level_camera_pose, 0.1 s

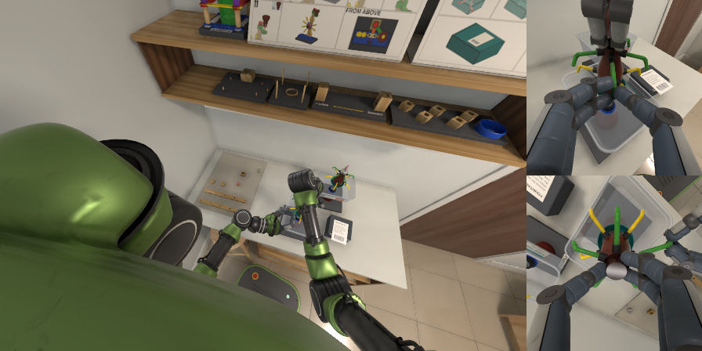R 193 725 338, 0 100 0, -90 0 -43, 15, tips 0 -16 144, 12 16 146, -12 16 146. L 126 755 286, 77 38 51, 55 0 -84, 0, tips 0 8 145, 12 -9 146, -12 -9 146. Base. Camera 1020, 0 83 55, 100 0 0
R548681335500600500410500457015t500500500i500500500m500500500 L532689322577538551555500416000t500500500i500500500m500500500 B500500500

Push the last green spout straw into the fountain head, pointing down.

R548682335500600500409500458000t500521490i500484493m500481493 L532688323580537548552499414000t500492497i500506498m500507497
